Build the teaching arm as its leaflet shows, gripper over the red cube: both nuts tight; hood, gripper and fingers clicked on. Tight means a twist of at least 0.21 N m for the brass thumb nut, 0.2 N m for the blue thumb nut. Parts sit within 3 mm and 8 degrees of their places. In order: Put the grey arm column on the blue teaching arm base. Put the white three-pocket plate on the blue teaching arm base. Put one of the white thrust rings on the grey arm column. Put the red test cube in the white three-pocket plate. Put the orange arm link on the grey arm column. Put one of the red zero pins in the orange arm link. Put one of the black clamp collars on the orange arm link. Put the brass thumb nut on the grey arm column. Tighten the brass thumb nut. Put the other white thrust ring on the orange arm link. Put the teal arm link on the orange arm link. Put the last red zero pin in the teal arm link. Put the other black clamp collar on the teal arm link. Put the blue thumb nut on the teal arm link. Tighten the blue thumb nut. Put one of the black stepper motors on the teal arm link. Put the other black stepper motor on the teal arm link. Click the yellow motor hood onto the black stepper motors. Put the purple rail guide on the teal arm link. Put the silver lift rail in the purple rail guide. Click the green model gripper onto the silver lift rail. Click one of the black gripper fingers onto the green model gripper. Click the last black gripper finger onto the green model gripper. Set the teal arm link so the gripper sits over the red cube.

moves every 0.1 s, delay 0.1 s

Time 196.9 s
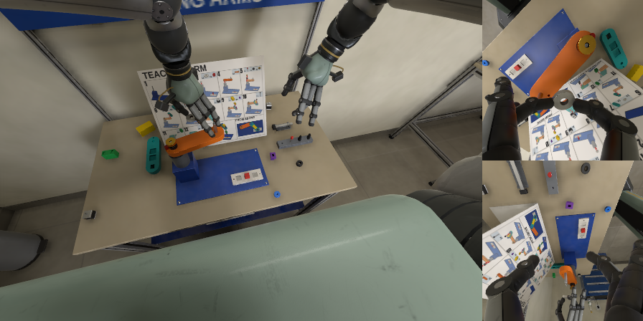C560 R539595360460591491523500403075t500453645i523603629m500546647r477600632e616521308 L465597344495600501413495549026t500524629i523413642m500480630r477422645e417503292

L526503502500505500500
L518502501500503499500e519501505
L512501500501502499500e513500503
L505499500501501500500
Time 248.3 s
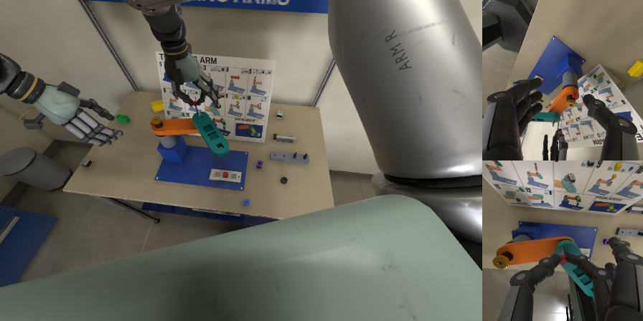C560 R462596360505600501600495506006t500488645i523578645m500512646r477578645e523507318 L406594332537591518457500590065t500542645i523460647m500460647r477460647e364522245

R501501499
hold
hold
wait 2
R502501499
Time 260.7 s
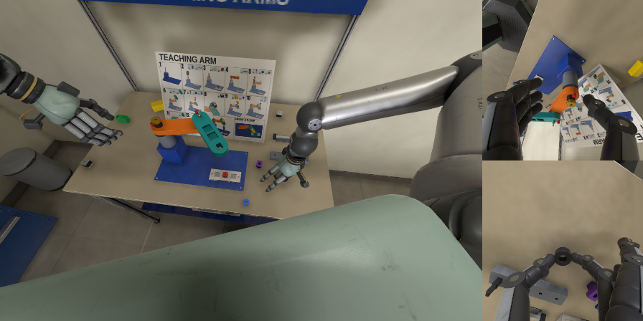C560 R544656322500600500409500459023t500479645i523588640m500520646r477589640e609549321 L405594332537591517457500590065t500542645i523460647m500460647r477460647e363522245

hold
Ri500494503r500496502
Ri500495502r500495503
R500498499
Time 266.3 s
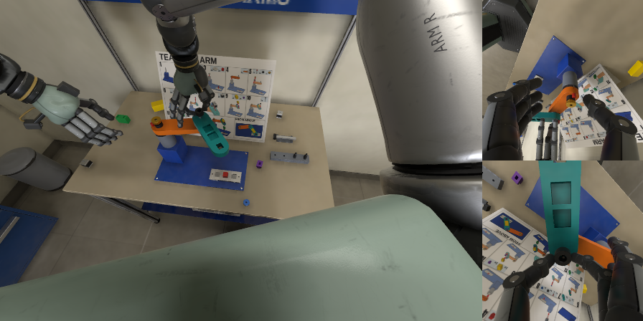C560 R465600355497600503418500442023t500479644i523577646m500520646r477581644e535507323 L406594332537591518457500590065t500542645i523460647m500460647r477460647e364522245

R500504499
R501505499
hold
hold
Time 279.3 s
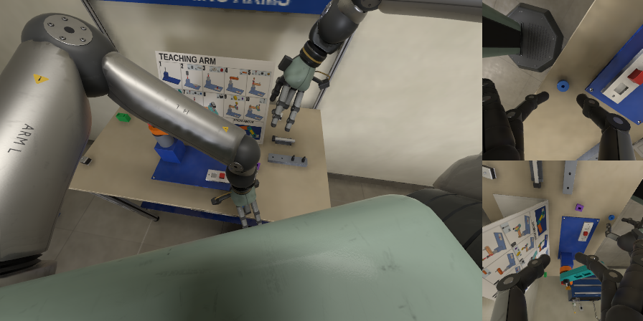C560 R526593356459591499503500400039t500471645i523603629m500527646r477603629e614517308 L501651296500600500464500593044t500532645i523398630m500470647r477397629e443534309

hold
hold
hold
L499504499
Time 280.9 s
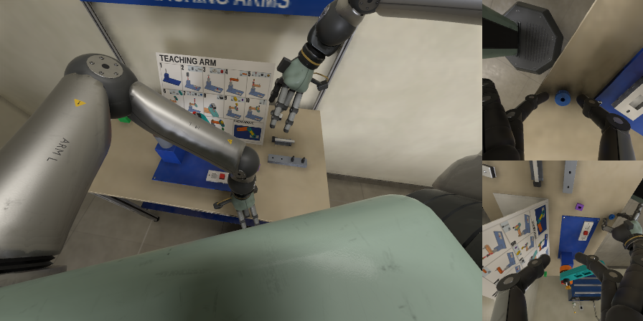C560 R525595356459591499503500400039t500471645i523603629m500527646r477603629e614518309 L501663296499600500464500593044t500532645i523398630m500471647r477397629e444547311

hold
Lm500505500
Lt500495500m500505500
Lm500505500
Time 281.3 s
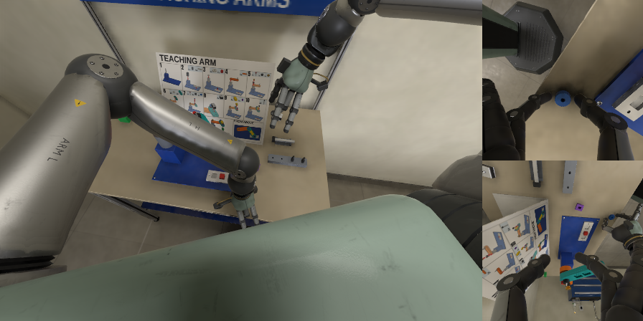C560 R525595356459591499503500400039t500471645i523603629m500527646r477603629e614518308 L501663295499600500464500593034t500527645i523398630m500476647r477397629e444547311

Lt500496500m500505500
Lt500496500m500505500
Lt500496500m500505500
Lt500496500m500505500
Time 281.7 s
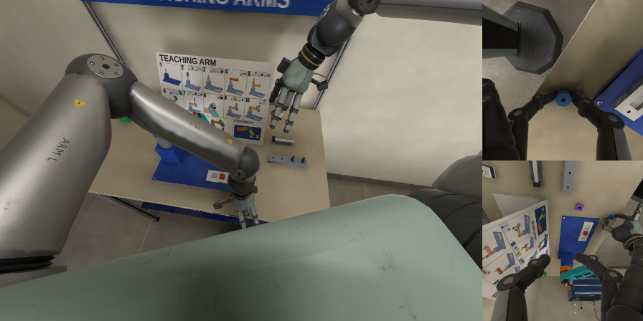C560 R525595356459591499503500400039t500471645i523603629m500527646r477603629e614518308 L501663295499600500464500593024t500523645i523398630m500481647r477397629e444547311

Lt500498499m500505498r500501501
Lt500492497i500502501m500514494r500504504
Lt500486495i500505504m500522490r500506505
Lt500484494i500508506m500523489r500506505
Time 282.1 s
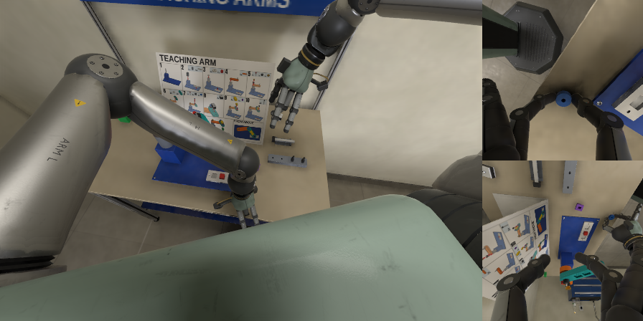C560 R525595356459591499503500400039t500471645i523603629m500527646r477603629e614518308 L501663296499600500464500593021t500522645i523400632m500483646r477399631e444547311

Li500506505m500522490r500506505
L499496499i500504503r500506505
L499491499t500490497i500502501m500515495r500506505
L500487499t500494498m500509497r500506504
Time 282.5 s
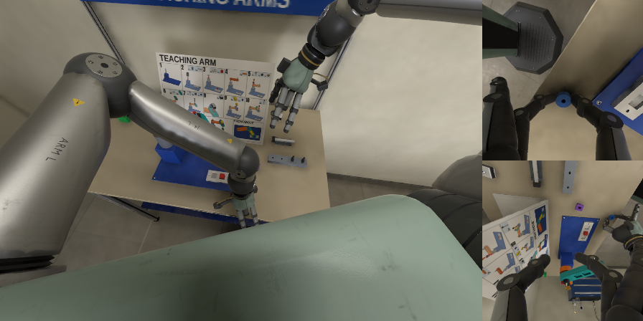C560 R525595356459591499503500400039t500471645i523603629m500527646r477603629e614518308 L501662296499600500464500593020t500521644i523410639m500484646r477406636e444547311

L500486499
L499487499i500498499m500510496r500503502
L500489499r500504503
L500493499
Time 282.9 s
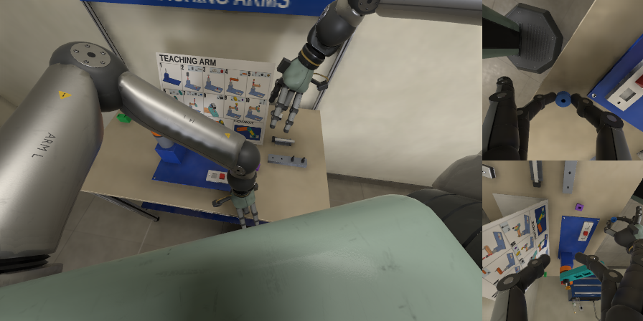C560 R525595356459591499503500400039t500471645i523603629m500527646r477603629e614518309 L501656296499600500464500593021t500521644i523415642m500483646r477411640e442543310

Lr500502501
Lr500499499
L499500498
L499499498
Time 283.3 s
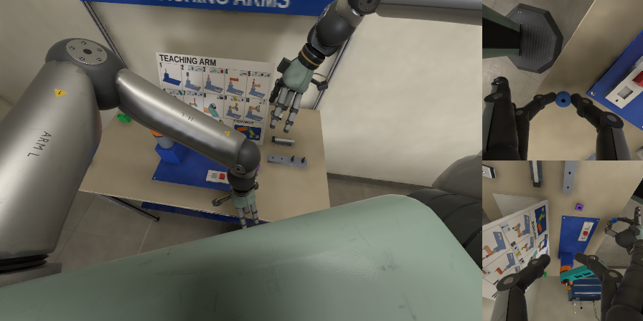C560 R525595356459591499503500400039t500471645i523603629m500527646r477603629e614518308 L501655296499600500464500593021t500521644i523412640m500483646r477416643e442542310

L499494499
L498487501500499499500
L497478503500497499500
L496469504500496500500
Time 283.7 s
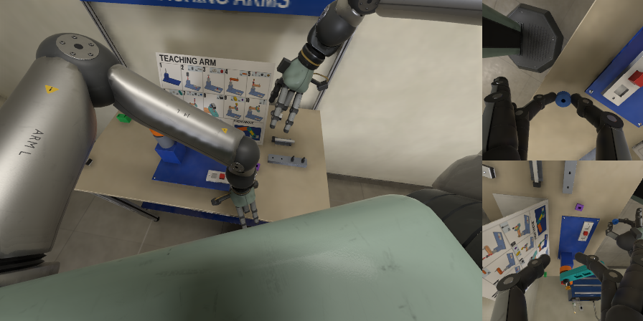C560 R525595356459591499503500400039t500471645i523603629m500527646r477603629e614518308 L500652296500600500463500593021t500521644i523412640m500483646r477416643e441540310

L496459504500494500500
L495452505500492500500
L495448506500491500500t500493498m500512496r500495497e484465490
L495445507500490500500t500491497m500514495e484463487
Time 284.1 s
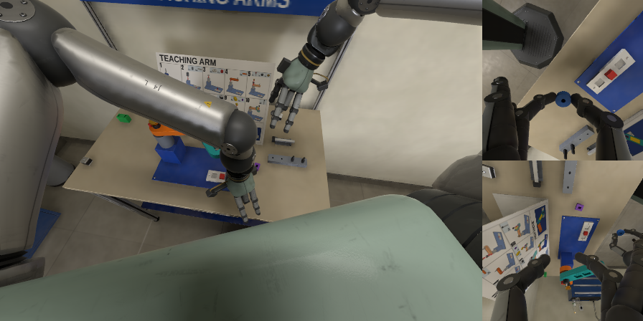C560 R525595356459591499503500400039t500471645i523603629m500527646r477603629e614518308 L499633299500600500454500589021t500521644i523411640m500483646r477416643e435529308

L494443508499489500500t500489497m500517494
L492445510499488500500t500488496m500519492
L487449518500488500500t500486495m500521491e482465480
L482455525500488500500t500485495m500523490e483464477
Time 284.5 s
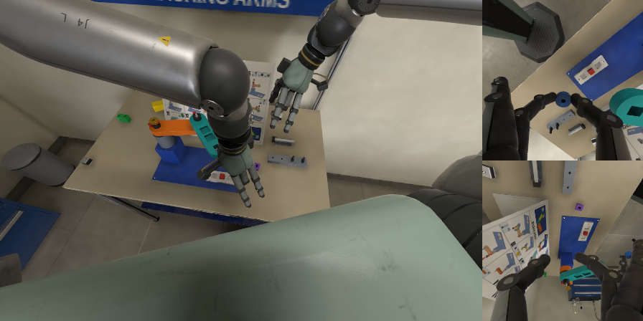C560 R525595356459591499503500400039t500471645i523603629m500527646r477603629e614518309 L496609303500600500439500579020t500521644i523411640m500484646r477412640e426514301

L477464534500488500500t500487496m500519492e482476481
L472475540499488500500t500492498m500512496e483490488
L469486545499488500500t500497500m500503500
L468494547500488501500t500497500m500503501e493497496
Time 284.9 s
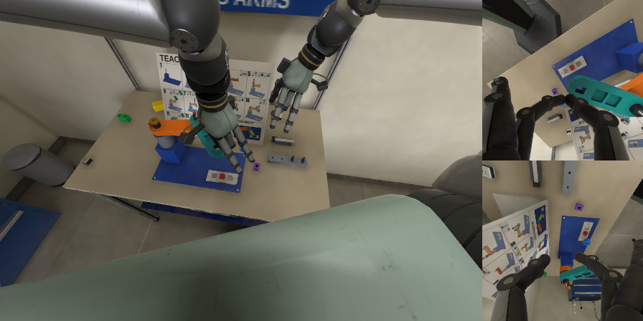C560 R525595356459591499503500400039t500471645i523603629m500527646r477603629e614518309 L485595320501600499425501567000t500513642i523411640m500497641r477411640e418503293

L473498538501491501500t500503503i500486489m500493505r500486489e500493496
L486499519t500500502m500496504e502495497
L497499502501499500500t500499502m500498504
L500499497t500497501m500502501
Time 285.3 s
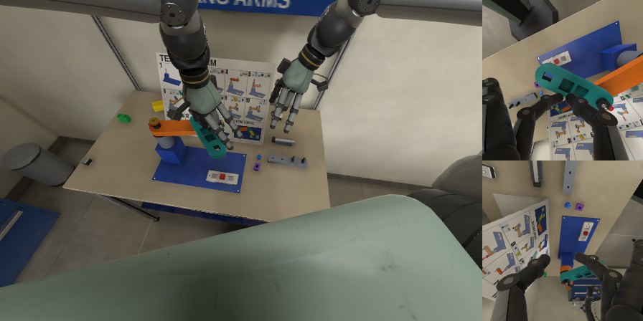C560 R525595355459591499503500400039t500471645i523603629m500527646r477603629e614518308 L477594332500600499419501558003t500514644i523401632m500493646r477401632e417501291

Lt500496500m500503500
Lt500495500
Lt500495500
L499499499t500495500
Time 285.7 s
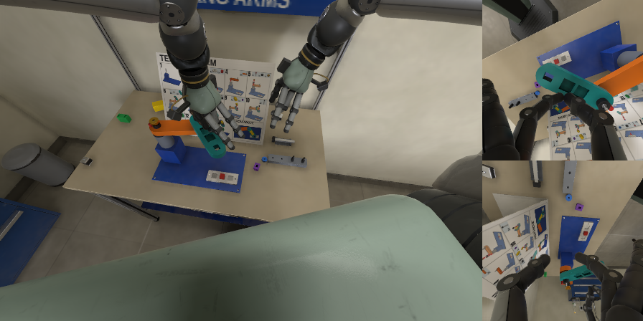C560 R525595356459591499503500400039t500471645i523603629m500527646r477603629e614518308 L477594332501600500419501558000t500510645i523398630m500495647r477398630e416501291

Lt500494497i500501501m500510495r500501501
R500501498t500497500m500503500 L497499497t500497497m500508496
R499506497501499499500 L492500496t500507499i500501500m500496499r500501500
R499515497501498497500 L485502496501502499500t500517500i500499499m500482500r500499499
R499523497501497496500 L477503495501503498500t500520501m500477501
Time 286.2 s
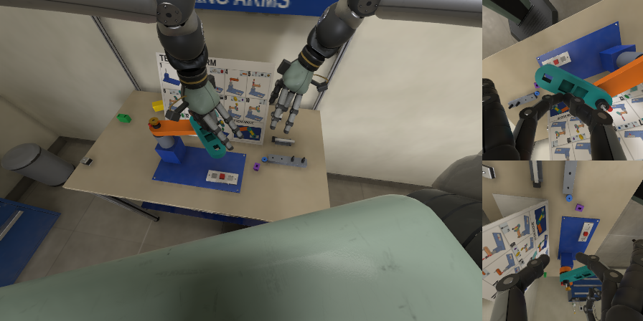C560 R525596355460592499503501400042t500469645i523603629m500529646r477603629e614518309 L475594332500600500419501558000t500510644i523399630m500495646r477399630e415501290

R498531496502495494500e489511515 L468505493502504497500i500496496r500496496
R498537495503493492500e486512518 L461505491503505496500i500497497r500497497
R499544494503491490500 L455506490504506496500
R499549494504489487500e473512525 L451507488504507495500i500497497r500497497
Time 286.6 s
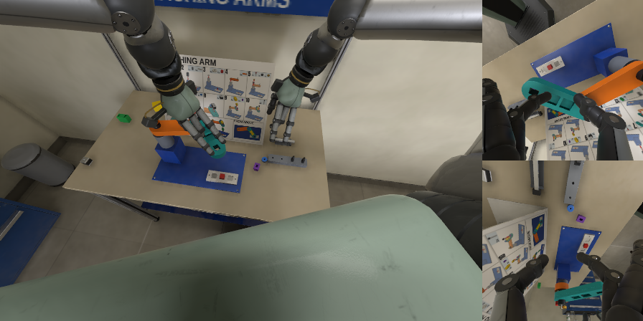C560 R525610354468595499511503401044t500468645i523603629m500530646r477603629e610522314 L462596330505600503423502563037t500528645i523399631m500473647r477399631e401503284

R499550494504489487500e469517527 L448508488505509495500e452514463
R499548494503489488500 L447508488505509495500e454516459
R500543495502491489500 L449507488505508495500e458519458
R500539495501492491500 L452507489505508496500e464521459
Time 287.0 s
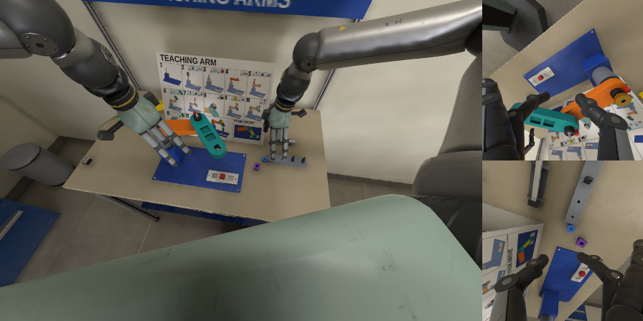C560 R526632352486599500528504404044t500468645i523603629m500530646r477603629e598528325 L441600325513599509431503573040t500530645i523400631m500472647r477400631e380509267

R500534496501494493500e476518515 L456506490505507497500e471520462
R501528497501495494500e484522511 L462506491504506498500e477521468
R501520497501497496500e490520508 L469504493503504498500e483522476
R501514498500498498500 L474504494502503499500e487520482
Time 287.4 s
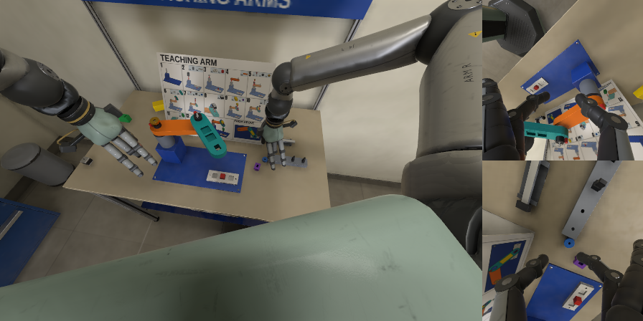C560 R526648351498600500538501408044t500468645i523603629m500530646r477603629e588535331 L421603321521597514440501580040t500530645i523400631m500472647r477400631e366519250

R501508499500499499500 L481502495502502500500
L487501497501501500500
L493500498
L498500498
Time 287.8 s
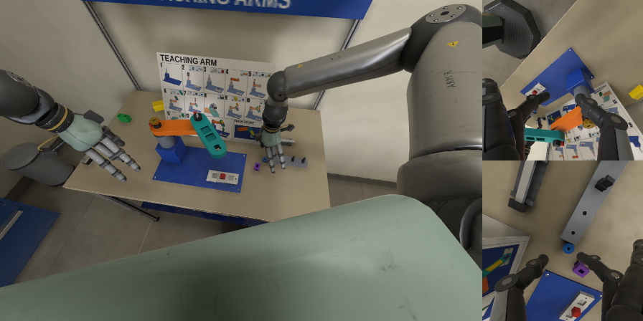C560 R526652350500600500540500408044t500468645i523603629m500530646r477603629e586539332 L412605319523596516443500582040t500530645i523400631m500472647r477400631e362525242

hold
L501499499
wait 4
L502499499
R502500500
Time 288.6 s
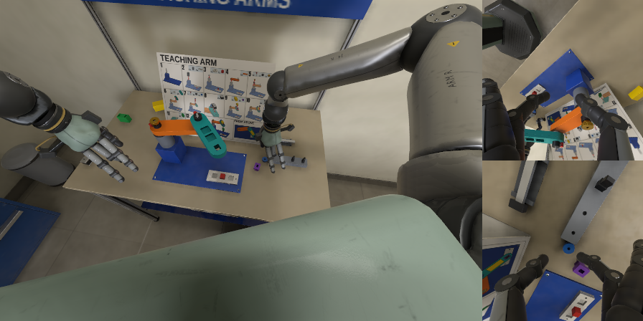C560 R526652350500600500540500408044t500468645i523603629m500530646r477603629e586539332 L411605319523596515443500582040t500530645i523400631m500472647r477400631e361526242

hold
R501499499 L501499499
hold
R500500498
R501503497
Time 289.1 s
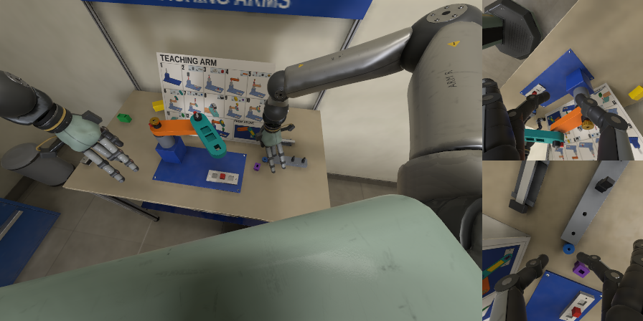C560 R526652351500600500540500408044t500468645i523603629m500530646r477603629e586539332 L412605319523596515443500582040t500530645i523400631m500472647r477400631e361526242

R501507494
R501513492e502514501
R501517491e503520501
R502517493e500520501
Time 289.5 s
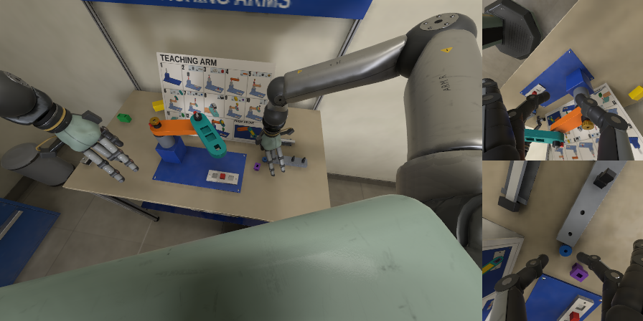C560 R526656348500600500540500408044t500468645i523603629m500530646r477603629e587542333 L412605319523596515443500582040t500530645i523400631m500472647r477400631e362526242

R501515497e496512502
R501512499e496508501 L501499499
R501507499
R500503499
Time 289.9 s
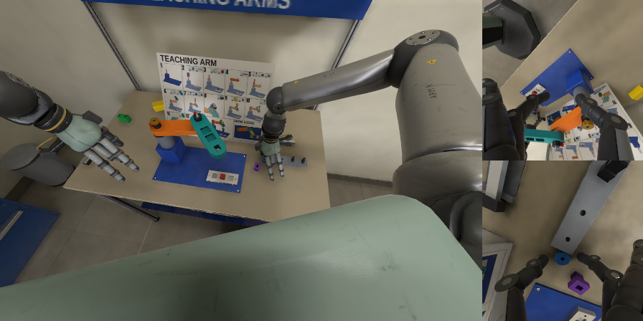C560 R527662347500600500540500408044t500468645i523603629m500530646r477603629e586547333 L412604319523596515443500582040t500530645i523400631m500472647r477400631e361525242

R500499499
hold
Rt500501500m500499500
Rt500504500m500495500
hold
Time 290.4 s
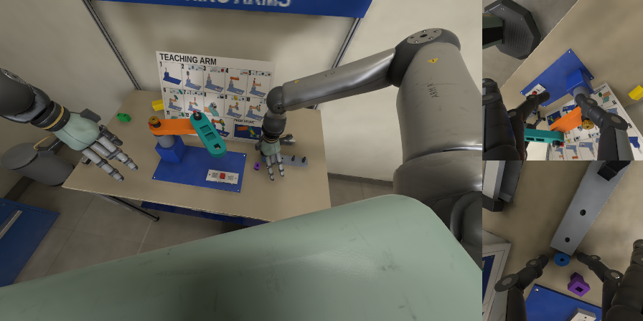C560 R527662347500600500540500408044t500468645i523603629m500530646r477603629e586547333 L412604319523596516443500582040t500530645i523400631m500472647r477400631e362525242

Rt500504500m500495500
Rt500504500m500495500
Rt500504500m500495500
Rt500504500m500495500
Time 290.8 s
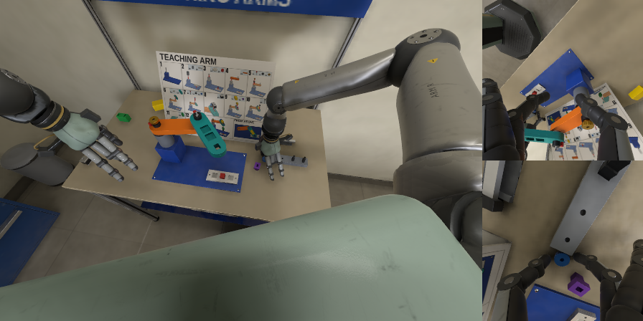C560 R527662347500600500540500408035t500472645i523603629m500524646r477603629e586547333 L412604319523596515443500582040t500530645i523400631m500472647r477400631e362525242

Rt500504500m500495500
Rt500504500m500495500
Rt500504500m500495500
Rt500504500m500495500
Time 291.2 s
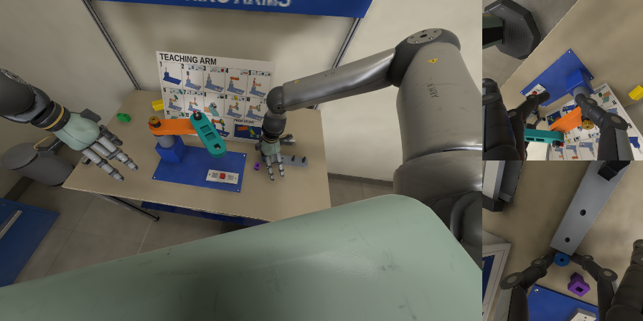C560 R527662347500600500540500408025t500477645i523603629m500519646r477603629e586547333 L412604319523596515443500582040t500530645i523400631m500472647r477400631e362525242

Rt500502499m500495498
Rt500508497i500495504m500486494r500497502
Rt500514495i500494505m500478490r500494505
Rt500515494i500494505m500478490r500492507
